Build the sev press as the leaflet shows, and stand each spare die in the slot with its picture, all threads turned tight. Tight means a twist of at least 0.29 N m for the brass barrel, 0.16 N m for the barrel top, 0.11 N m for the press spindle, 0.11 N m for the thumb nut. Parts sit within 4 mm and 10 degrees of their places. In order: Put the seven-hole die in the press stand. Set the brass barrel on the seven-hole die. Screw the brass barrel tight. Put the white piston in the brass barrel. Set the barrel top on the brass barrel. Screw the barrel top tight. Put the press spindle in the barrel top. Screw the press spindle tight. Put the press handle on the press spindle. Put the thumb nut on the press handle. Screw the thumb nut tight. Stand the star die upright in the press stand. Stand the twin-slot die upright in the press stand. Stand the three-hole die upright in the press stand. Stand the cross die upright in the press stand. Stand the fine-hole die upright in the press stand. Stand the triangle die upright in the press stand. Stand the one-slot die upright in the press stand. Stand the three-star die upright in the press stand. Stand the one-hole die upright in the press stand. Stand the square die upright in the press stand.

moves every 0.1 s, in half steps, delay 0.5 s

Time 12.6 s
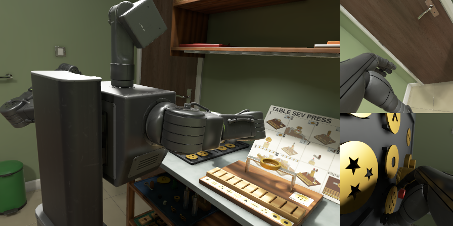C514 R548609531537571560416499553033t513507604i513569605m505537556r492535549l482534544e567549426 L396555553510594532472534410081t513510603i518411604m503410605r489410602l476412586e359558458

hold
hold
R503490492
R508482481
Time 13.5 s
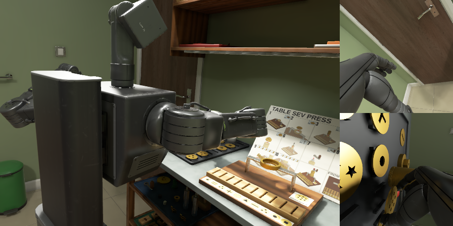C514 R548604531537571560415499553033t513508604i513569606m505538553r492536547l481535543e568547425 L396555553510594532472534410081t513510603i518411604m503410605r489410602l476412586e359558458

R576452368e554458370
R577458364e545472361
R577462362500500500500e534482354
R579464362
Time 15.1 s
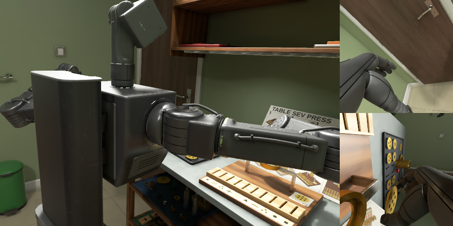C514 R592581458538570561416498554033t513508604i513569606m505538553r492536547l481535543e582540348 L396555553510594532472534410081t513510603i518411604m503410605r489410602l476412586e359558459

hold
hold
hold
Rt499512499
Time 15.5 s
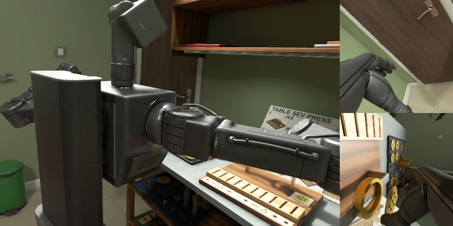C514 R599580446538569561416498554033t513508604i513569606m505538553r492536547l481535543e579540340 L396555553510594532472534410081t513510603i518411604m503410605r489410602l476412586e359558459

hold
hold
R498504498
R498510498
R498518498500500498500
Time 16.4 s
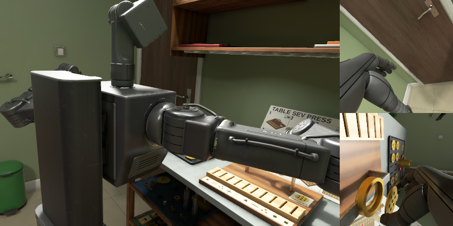C514 R599580446538570561416499554033t513508604i513569606m505538553r492536547l481535543e579540339 L396555553510594532472534410081t513510603i518411604m503410605r489410602l476412586e359558459

R500512498
hold
hold
hold
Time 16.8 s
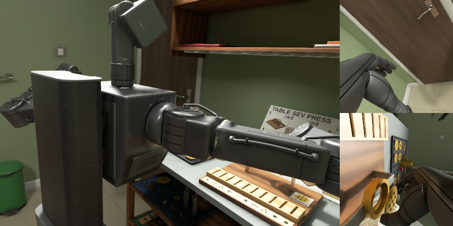C514 R599584446539569561416500554033t513508604i513569606m505538553r492536547l481535543e579541339 L396555553510594532472534410081t513510603i518411604m503410605r489410602l476412586e359558459

hold
Rt500506500i500494500
Rt501500500i500499500
Rt500499500i500501500
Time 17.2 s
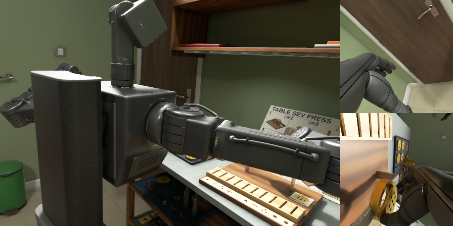C514 R599587446539569561416501554033t513508604i513569606m505538553r492536547l481535543e579541340 L396555553510594532472534410081t513510603i518411604m503410605r489410602l476412586e359558459

Rt500498500i500501500
R498492498t499498500i500502500
R498484498t499497500i500503500
R500474498t499496500i500506500m500499504r500498502l500499503
R500466498t500497500m500498506r500499502
R500466498m500499506r500498505l500499503
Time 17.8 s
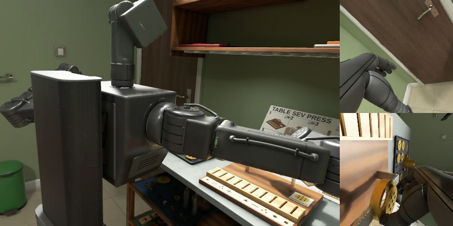C514 R599587446539569561416501554035t514506604i513570606m505538553r492536547l481535543e579541340 L396555553510594532472534410081t513510603i518411604m503410605r489410602l476412586e359558459

R498472500m500500505r500500504
R498482498m500500504r500500502l501498503
Rr500500503l501499503
R500496498r500499503
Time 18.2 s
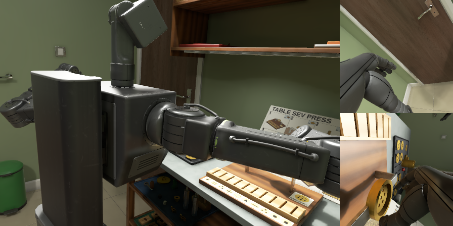C514 R599585446539569561416501554040t513503605i513574606m505538554r492536548l481535544e579541339 L396555553510594532472534410081t513510603i518411604m503410605r489410602l476412586e359558459

hold
Rl500500501
hold
Rm500500501
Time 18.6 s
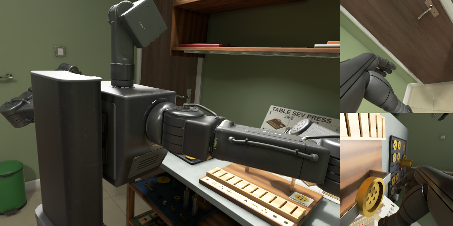C514 R599580446539569561416501554042t513501604i513577606m505536561r492535552l482533547e579540339 L396555553510594532472534410081t513510603i518411604m503410605r489410602l476412586e359558459

Rt500498500i502504500m500501510
Rt500493500i504508500m499508527
Rt500490499i505510499m499532539
Rt500491499i506508499m500550531
Ri504504499m501539515
Rm501524501
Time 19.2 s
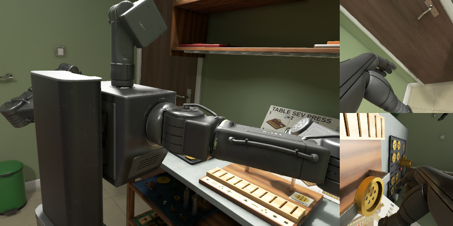C514 R599580446539569561416501554042t513501604i513577606m505536562r492534555l482533550e578540339 L396555553510594532472534410081t513510603i518411604m503410605r489410602l476412586e359558459

Rm501510499
hold
R494498505500502500500t500504501i500495501m500494500
R487496515498506502500m500494500
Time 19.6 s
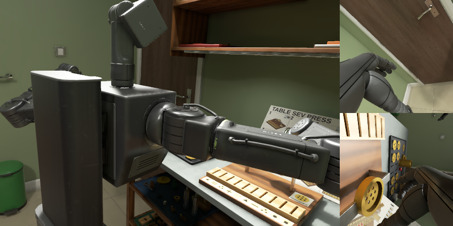C514 R599580446539569561416501554071t513492604i518587605m504564603r492534555l482533550e578540339 L396555553510594532472534410081t513510603i518411604m503410605r489410602l476412586e359558459

R473492537494512505500t500506501i500495501m500495500
R460486562489520509500t500506501
R440482588485528513500t500510502i500496501m500497501r500500498l500500498e532470579 Le500500500
R426480612482536518500t499500500i499500500m500499500r499500500l501500500
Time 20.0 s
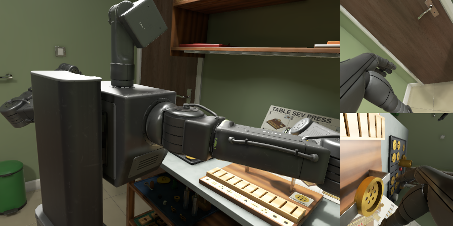C514 R599580446539569561416501554080t513490603i520589604m505589605r492534555l482533550e578540339 L396555553510594532472534410081t513510603i518411604m503410605r489410602l476412586e359558459

R416482627480542520500t500503500i500498500m500497500
R412484633480546522500t500506501i500497501m500495500r500501498l500501498
R411490635482548524500t500498499i500500499m500501500r500500501l500500501
R411494635484548526500i500501499l500500501e495464675
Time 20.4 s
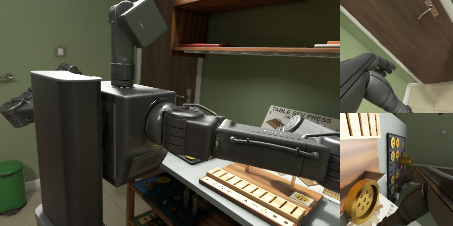C514 R596579451541572556419500559074t513496605i520583606m505583605r492534555l482533550e580539343 L396555553510594532472534410081t513510603i518411604m503410605r489410602l476412586e359558459

R411498637487546527500e479472675
R411500637489546527500e462478672
R411502635489546529500
R411502635491546529500
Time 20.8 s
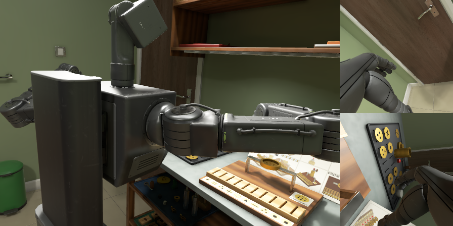C514 R583577470543582538434500575065t513502606i520581606m505579605r491534555l482533549e586532364 L396555553510594532472534410081t513510603i518411604m503410605r489410602l476412586e359558459

R410504633493546531500
R412506633495546531500
R412512631497546532500e395522637
R414518631499546532500
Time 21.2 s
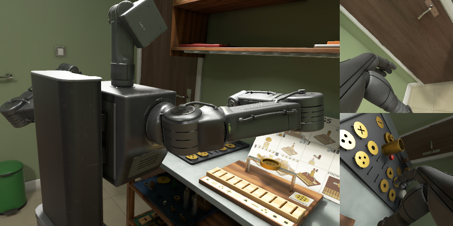C514 R569577492538591519456500590071t513498604i520581605m505582605r491533556l482533550e584527393 L396555553510594532472534410081t513510603i518411604m503410605r489410602l476412586e359558459

R417522623501544530500e371546617
R426524610503540528500e365552603
R440522586502532522500e373548579
R458518562504524518500e391534559
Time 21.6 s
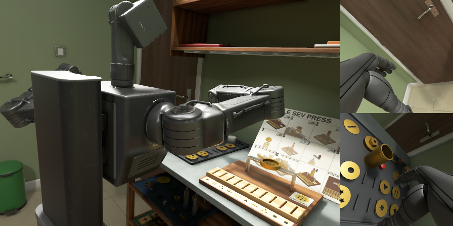C514 R554578515525597505481500598071t513497604i520582605m505582605r491533556l482533550e572528419 L396555553510594532472534410081t513510603i518411604m503410605r489410602l476412586e359558458

R473512537503516512500
hold
hold
hold
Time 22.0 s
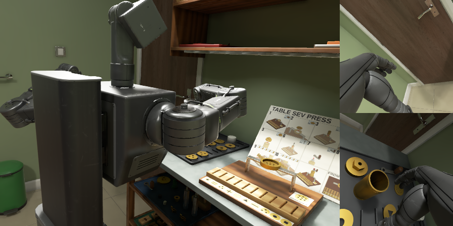C514 R539581536508600499506500600071t513497604i520582605m505582605r491533556l482533550e551534439 L396555554510594532472534410081t513510603i518411604m503410605r489410602l476412586e359558458

R500500496500500500500
R500500496
hold
hold
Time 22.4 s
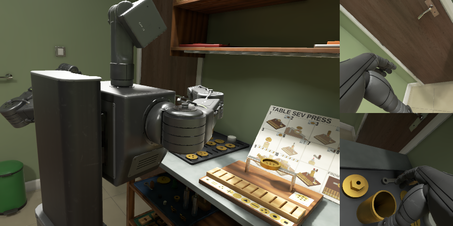C514 R533583545500600500517500599071t513497604i520582605m505582605r491533556l482533550e537538446 L396555553510594532472534410081t513510603i518411604m503410605r489410602l476412586e359558458

hold
hold
R501498494
hold
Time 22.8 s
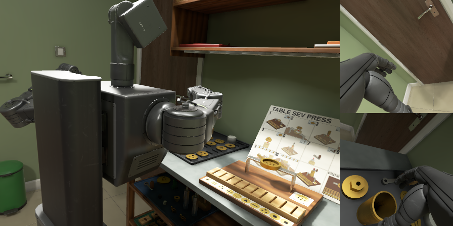C514 R533583545500600500517500598071t513497604i520582605m505582605r491533556l482533550e536538447 L396555553510594532472534410081t513510603i518411604m503410605r489410602l476412586e359558458

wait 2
R501504494
R502512496
R502524496
R500536496
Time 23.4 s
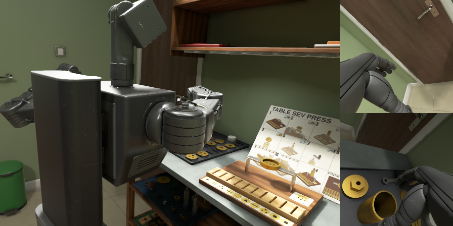C514 R533584545500600500517500598071t513497604i520582605m505582605r491533556l482533550e537538447 L396555553510594532472534410081t513510603i518411604m503410605r489410602l476412586e359558458

R500540496
R500540496
R500530496
R500518496
R502508496
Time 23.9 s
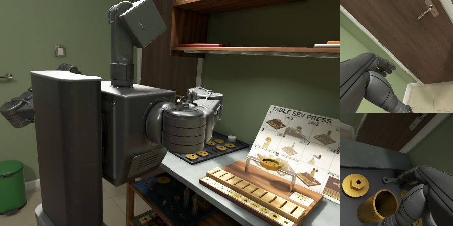C514 R534585545500600500517500598071t513497604i520582605m505582605r491533556l482533550e537539446 L396555553510594532472534410081t513510603i518411604m503410605r489410602l476412586e359558458

hold
hold
hold
Rt500503500i500497500m500497500
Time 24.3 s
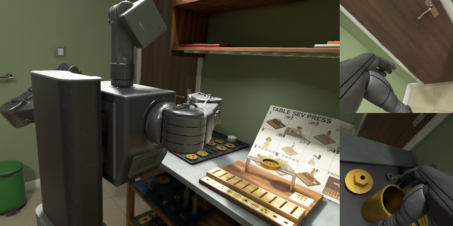C514 R534592545500600500517500599071t513497604i520582605m505582605r491533556l482533550e536543447 L396555553510594532472534410081t513510603i518411604m503410605r489410602l476412586e359558458

Rt500506500i500494500m500495500
Rm500495500
Rt500505500i500494500m500495500
Rt500505500i500494500m500495500
Rt500505500i500494500m500495500
Rt500505500i500495500m500495500
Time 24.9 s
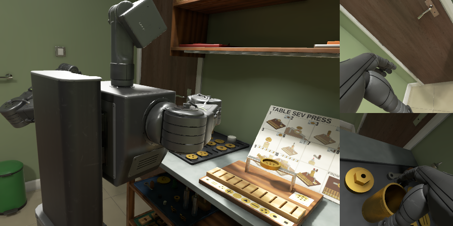C514 R534593545500600500517500598070t513498604i520581605m505581605r491533556l482533550e536544447 L396555553510594532472534410081t513510603i518411604m503410605r489410602l476412586e359558458

Rt500499500i500499500m500495500
Rt500499500m500495500
Rt500511499i500495500m500496499r500500499l500500499
Rt501525497i499489499m500492498r500500497l500500498
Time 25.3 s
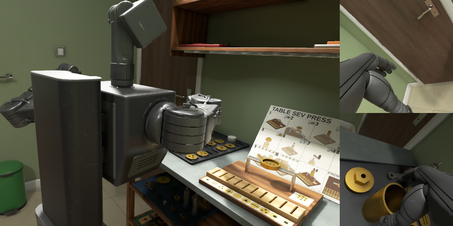C514 R534593545500600500517500598056t513505604i520573605m505574605r491533556l482533550e536544447 L396555553510594532472534410081t513510603i518411604m503410605r489410602l476412586e359558458

Rt502533493i499485498m500487497l501500498
Ri499485498r500500497l501500498
Rt503532493i499483498m500485497l501501498
Rr500500498
R500494496r500500498l500500498
R498488496
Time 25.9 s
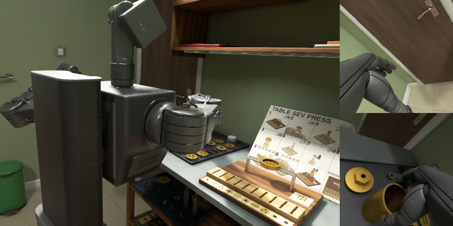C514 R534593545500600500517500598050t512507604i520570605m505570605r491533555l482533549e536544447 L396555553510594532472534410081t513510603i518411604m503410605r489410602l476412586e359558458

R500476496r500500498l500500498
R499466494
R499464494
R499466494r500501498l500501498
R500476496
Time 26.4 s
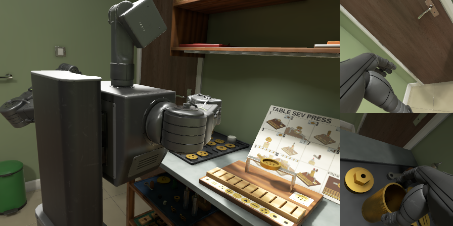C514 R534593545500600500517500598048t512509604i521570605m505570605r492533551l482534546e536544447 L396555553510594532472534410081t513510603i518411604m503410605r489410602l476412586e359558458

hold
Rt504531493i497481497m500489497r500501499
hold
hold
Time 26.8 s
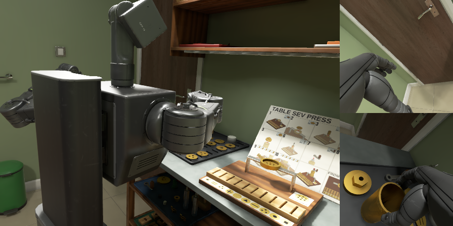C514 R534589545500600500517500598047t512509605i521570605m505568605r492533549l482534544e537542446 L396555553510594532472534410081t513510603i518411604m503410605r489410602l476412586e359558458

R501500494500500504500
R505504493503500508500
R512514495503500514500
R516520494504500518500
